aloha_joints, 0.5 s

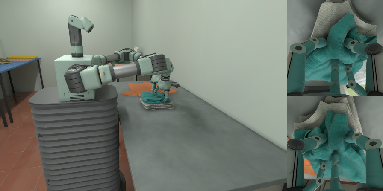R joints 102 6 -109 75 -90 73 11, 560 71 67, 5 26 -96, -84 -51 -18, 44, tips 0 -28 146, 26 15 146, -28 16 147. L joints 101 37 -105 93 -98 79 3, 552 152 66, 6 -26 -96, 89 -42 17, 42, tips 0 28 147, 25 -14 147, -27 -16 147. Torso joints 260. Base. Camera 150 -1009 473, 23 92 -32, 97 -23 2
[1.762, 0.652, -1.838, 1.619, -1.707, 1.376, 0.049, 0.30, 0.000, 0.028, 0.147, 0.025, -0.014, 0.147, -0.027, -0.016, 0.147, 1.780, 0.106, -1.894, 1.304, -1.567, 1.271, 0.185, 0.31, 0.000, -0.028, 0.146, 0.026, 0.015, 0.146, -0.028, 0.016, 0.147, 0.260, 0.000, 0.000, 0.000]

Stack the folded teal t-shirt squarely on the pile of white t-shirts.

[1.762, 0.652, -1.838, 1.618, -1.707, 1.376, 0.049, 0.38, 0.000, 0.034, 0.147, 0.029, -0.017, 0.147, -0.032, -0.018, 0.147, 1.778, 0.107, -1.895, 1.304, -1.567, 1.269, 0.185, 0.41, 0.000, -0.034, 0.146, 0.036, 0.020, 0.147, -0.032, 0.018, 0.147, 0.260, 0.000, 0.000, 0.000]
